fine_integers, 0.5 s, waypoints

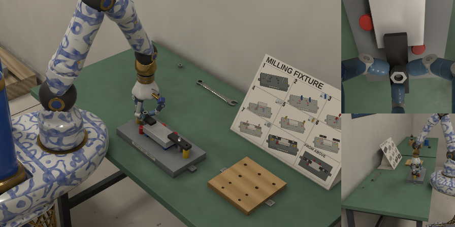R 369 -40 82, 0 0 -100, -82 57 0, 25, tips 0 -21 133, 18 10 132, -18 10 132. Base. Camera -596 -1168 1196, 56 58 -60, 74 -67 4
36917,-4023,8207,14596,-27807,-66,2510,0,-2078,13276,1756,998,13237,-1797,1024,13233,0,0,0

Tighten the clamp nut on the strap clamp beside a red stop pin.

36873,-4067,8273,14116,-28055,-62,1502,0,-1553,13278,1356,798,13237,-1397,824,13233,2,-1,0
